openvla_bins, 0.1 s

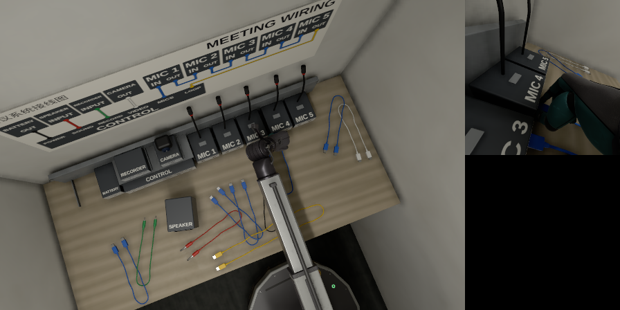R 184 -83 1409, -6 -13 99, 97 -24 3, 0, tips 10 37 120, 15 66 123, 6 33 76, -8 29 71, -16 29 62. Base. Camera 1404, 0 -18 -98

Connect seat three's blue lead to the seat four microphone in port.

129 129 124 128 128 128 5 128 124 128 128 131 129 128 128 128 128 129 129 128 128 128 128 128 128
